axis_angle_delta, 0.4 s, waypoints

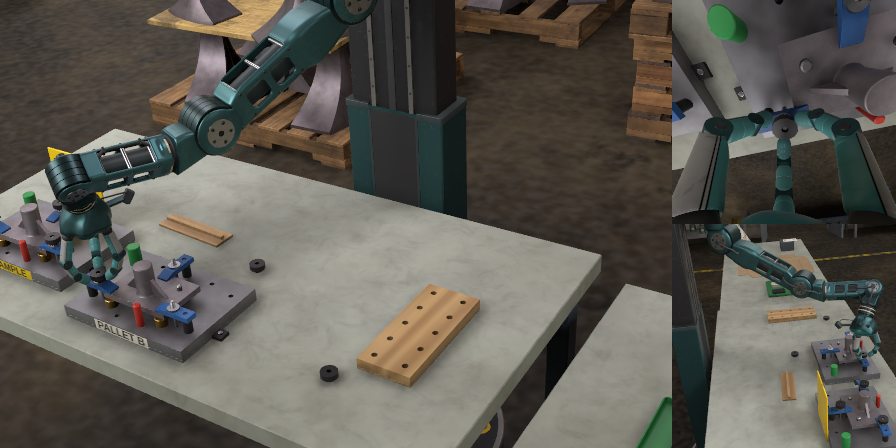R 551 -263 87, 1 0 -100, 70 71 1, 32, tips 0 -24 152, 21 12 152, -22 13 152. Base. Camera 1514 1021 1080, -68 -51 -52, -56 82 -8

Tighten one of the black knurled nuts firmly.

position: 0.0 0.1 -0.1; rotation: 0.00 0.00 1.00 53.1; gripper: 3.3; thumb: 0.0 0.0 0.0; index: 0.1 0.0 0.0; middle: 0.1 0.0 0.0
base: 0.1 0.0 0.0
